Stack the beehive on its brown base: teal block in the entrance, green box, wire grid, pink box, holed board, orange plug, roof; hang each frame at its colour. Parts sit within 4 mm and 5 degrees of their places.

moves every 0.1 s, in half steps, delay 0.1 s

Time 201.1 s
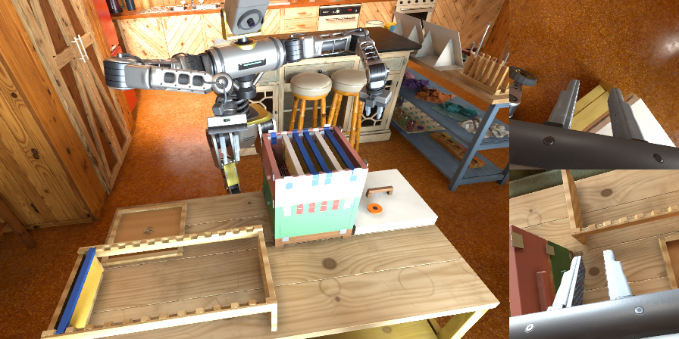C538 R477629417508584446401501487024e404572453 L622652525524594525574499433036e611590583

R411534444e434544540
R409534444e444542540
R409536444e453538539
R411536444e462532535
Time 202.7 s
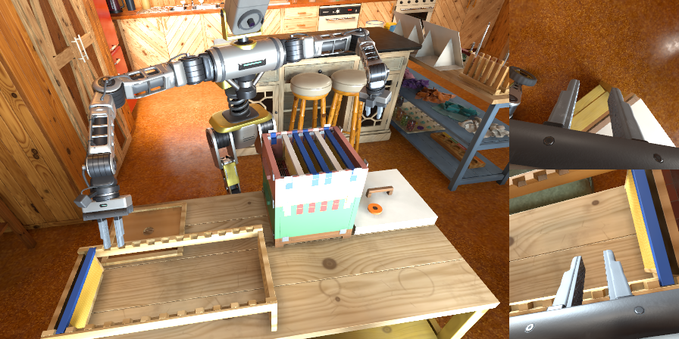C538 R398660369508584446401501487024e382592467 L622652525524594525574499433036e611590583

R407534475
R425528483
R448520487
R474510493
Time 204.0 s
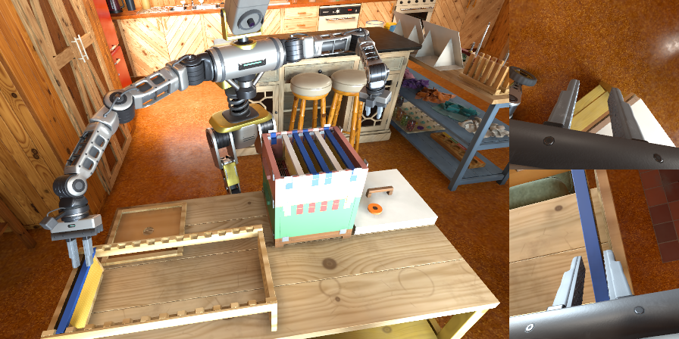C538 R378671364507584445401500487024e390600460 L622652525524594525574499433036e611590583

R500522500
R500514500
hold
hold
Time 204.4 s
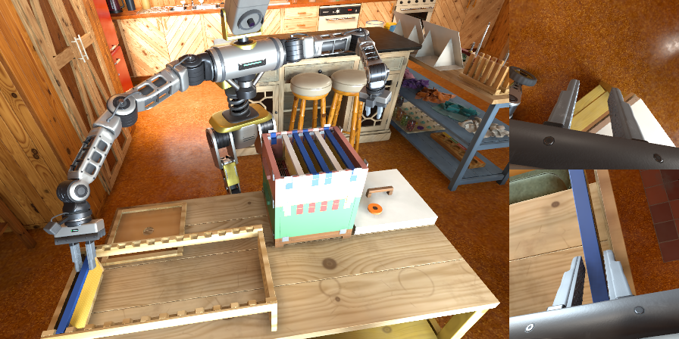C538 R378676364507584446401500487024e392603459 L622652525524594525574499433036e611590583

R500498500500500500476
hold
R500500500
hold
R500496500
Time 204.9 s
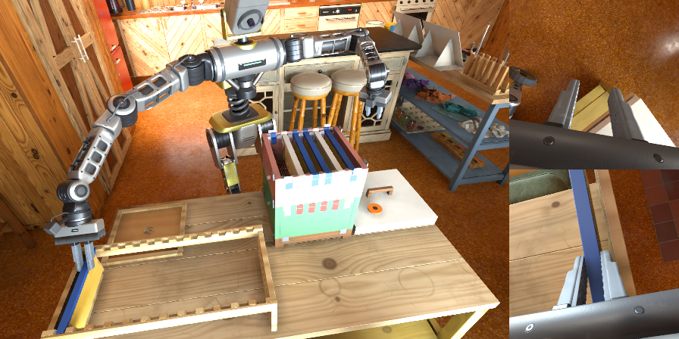C538 R378675364507584446401500487017e392603459 L622652525524594525574499433036e611590583

R499478498
R497452499e484468508
R498422501e474452516
R501400504e467450525
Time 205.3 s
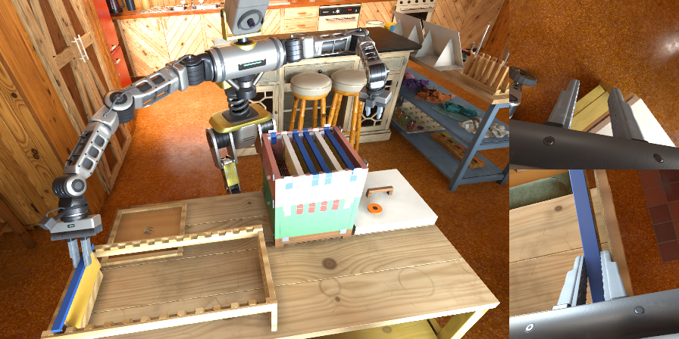C538 R377668364507584446401499487018e391600459 L622652525524594525574499433036e611590583

R509394507e464458535
R522398513e467468538
R546414526
R568428539
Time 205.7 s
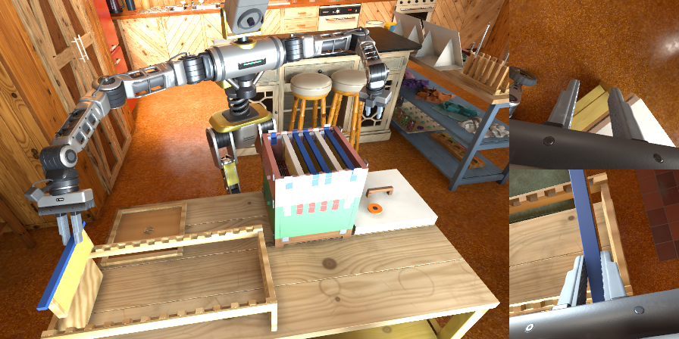C538 R381646366507584446401500487018e383590466 L622652525524594525574499433036e611589583

R581442547
R587452551
R592460553
R593464555
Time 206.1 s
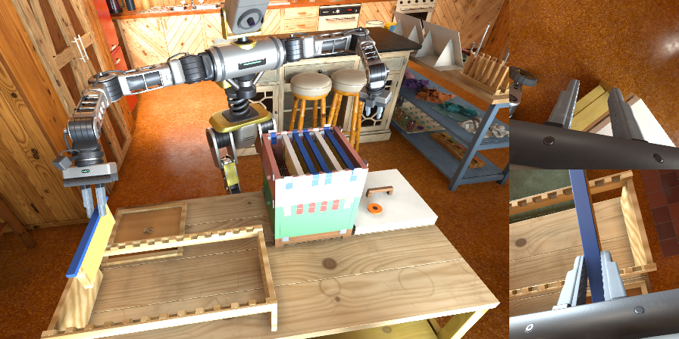C538 R398634377506583445401499487018e376591476 L622652525524594525574499433036e611589583

R595468554
R595472554
R596474556
R596476556
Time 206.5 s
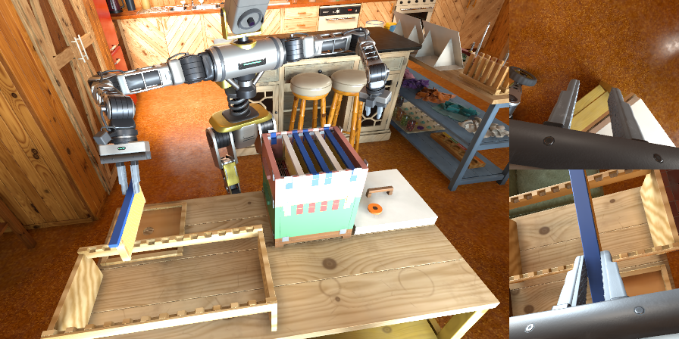C538 R418627389506583445401499488018e374592478 L622652525524594525574499433036e611589583

R597476556
R597478556
R596478556
R596478556e531468463
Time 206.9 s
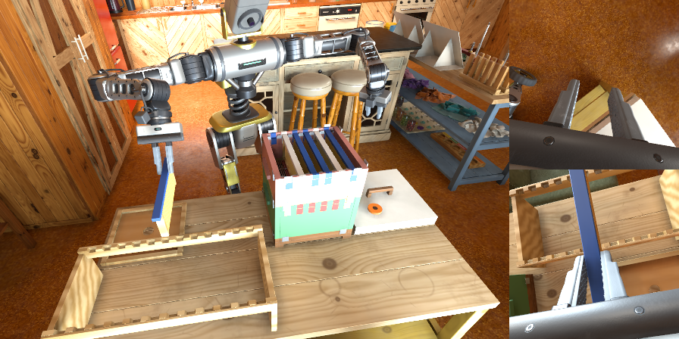C538 R439622402506583445401499487018e377589474 L622652525524594525574499433036e611589583

R596476556e536456459
R593472555e545454455
R594478557e555448454
R595478554
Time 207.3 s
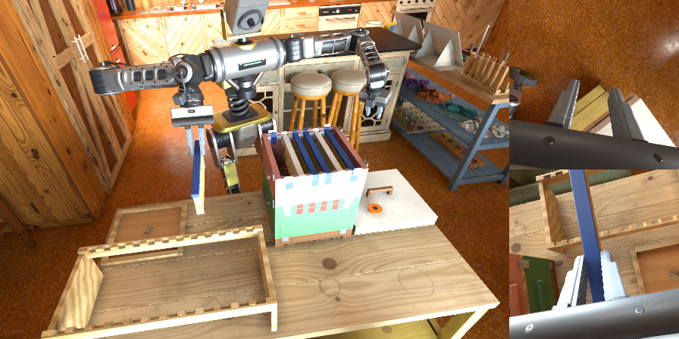C538 R459617415506584445401499487018e385581465 L622652525524594525574499433036e611590583

R595476554
R596476556
R596476556
R595476554e595446473
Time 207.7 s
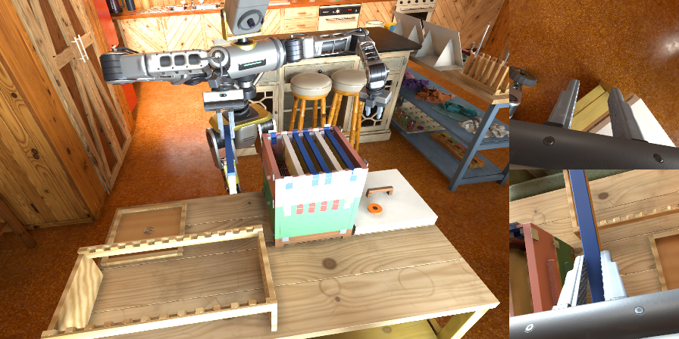C538 R480612427506584445401499487018e402569455 L622652525524594525574499433036e611590583

R595478554e600448482
R596482556e605454489
R594492557e606464493
R590500554e604474498
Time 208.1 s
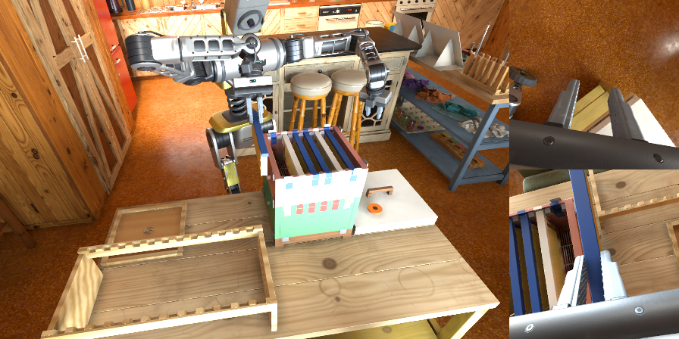C538 R500607440506584446401499487018e424558451 L622652525524594525574499433036e611590583

R571506542e582486502
R547508528e555494503
R522504513e525496504
hold
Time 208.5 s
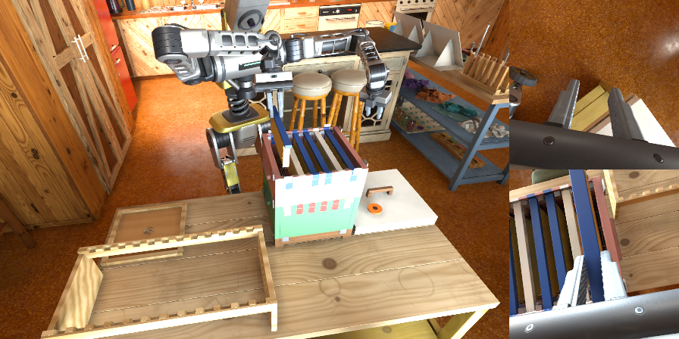C538 R514609448507584446401499487018e443554452 L622652525524594525574499433036e611590583

hold
hold
R501520497
R501546497497500499500
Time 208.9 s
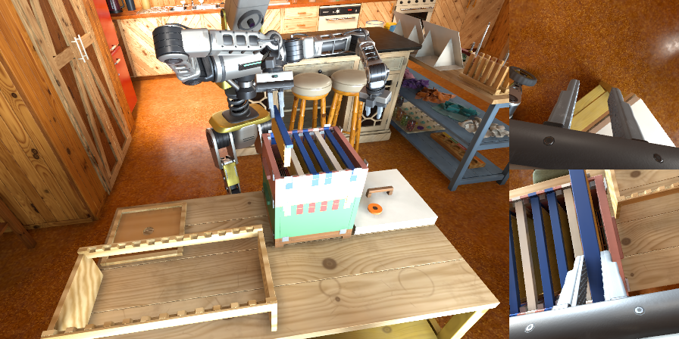C538 R514609448507584446401500487018e443554452 L622652525524594525574499433036e611590583

R499576498
R499590498
R500578500
R500554500
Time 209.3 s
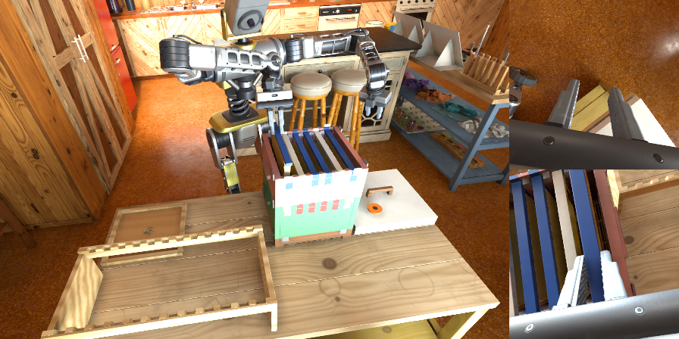C538 R514626447507583445401500487018e446561449 L622652525524594525574499433036e611590583

R500526500e505508496
R498508501e500498500
Re498496501
hold
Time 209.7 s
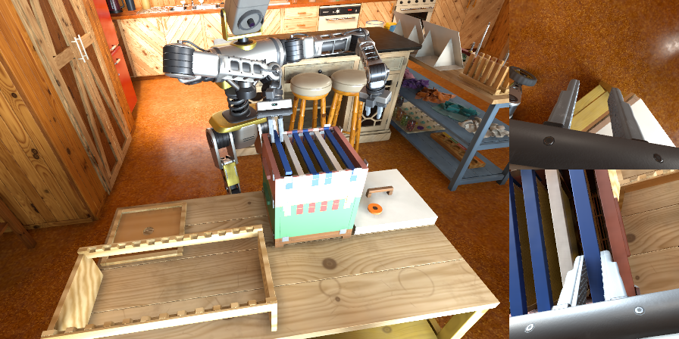C538 R514631447507583445401500487018e448564447 L622652525524594525574499433036e611590583

R500500500
R503504501497500499500
R503510503494498500500
R502514506494498500500
R500516504
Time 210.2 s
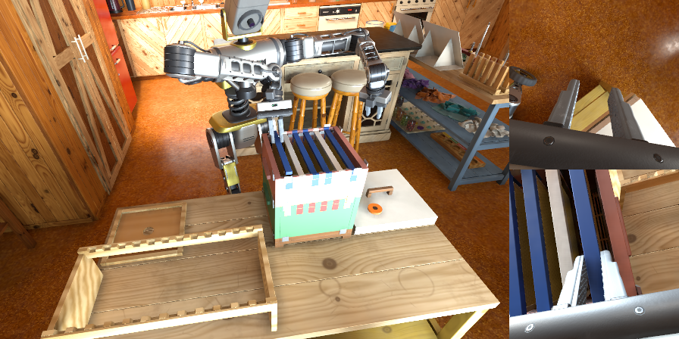C538 R514632448508582443401500486018e449564447 L622652525524594525574499433036e611590583

R499518503504500500500
R500520500509500501510
R500514500506500500504
hold
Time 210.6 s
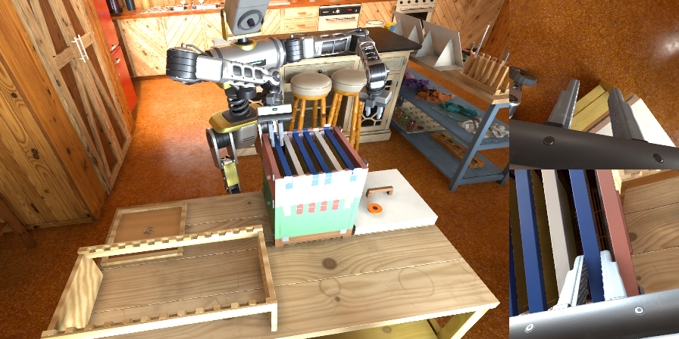C538 R514636448508583445401500486019e450567447 L622652525524594525574499433036e611590583

hold
R500496500
R500478500
R497456499
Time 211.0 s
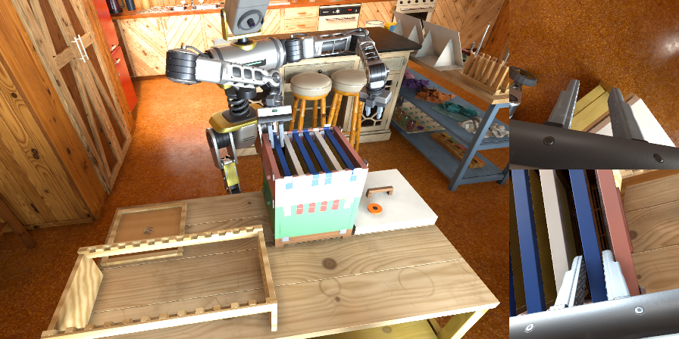C538 R514636448508584446401500486022e449566447 L622652525524594525574499433036e611590583

R489436498e473464512
R471430496503500501500
R439448491509500501500
R410478487514500503491
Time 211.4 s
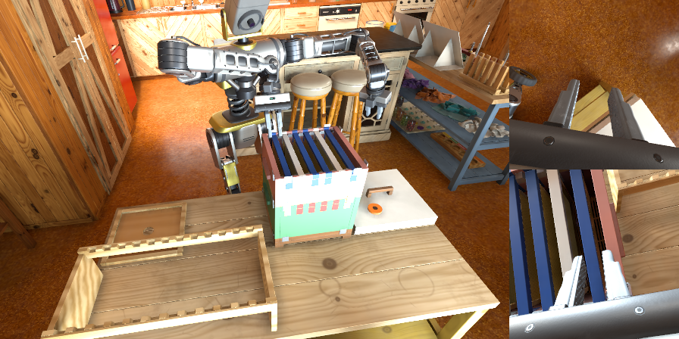C538 R510622447508584447401500486022e438560448 L622652525524594525574499433036e611590583

R396510485518500504500
R398534485520500503500e383538512
R403552485520502503500
R410560487520502503500
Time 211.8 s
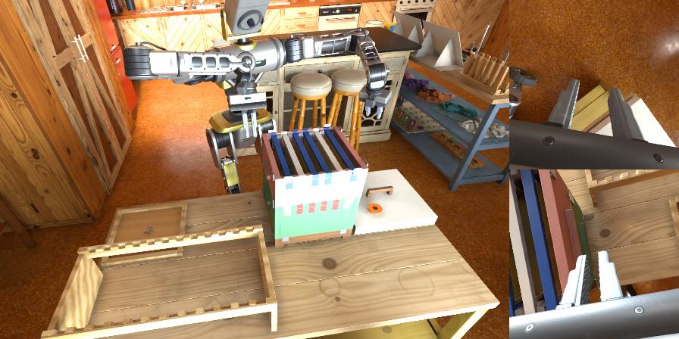C538 R491624444506590457401500486013e418566449 L622652525524594525574499433036e611590583

R412566488520500503500
R414570487518500504500
R416572486518500504500
R419574488520500503500
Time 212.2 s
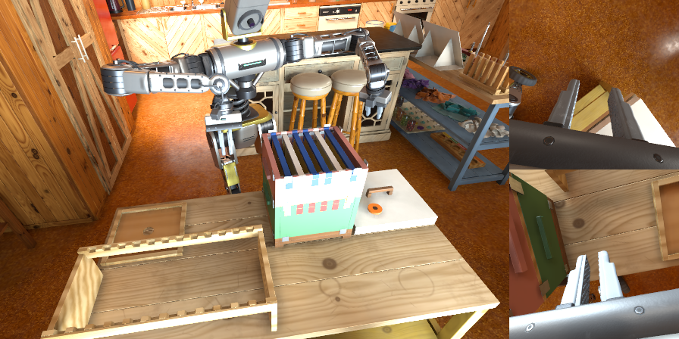C538 R471639441504596471401500486013e397578455 L622652525524594525574499433036e611590583

R420576487520502503500
R420576487520502503500
R420574487520500503500
R419574488518500502500
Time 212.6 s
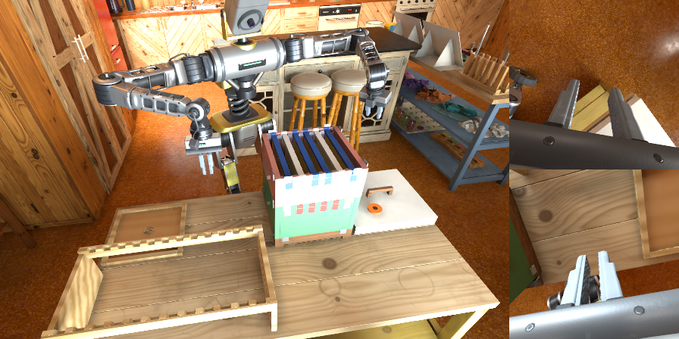C538 R454655438502599487401500487013e384588465 L622652525524594525574499433036e611590583

R419572488516500503500
R420570485511500502500
R419570483
R416570482
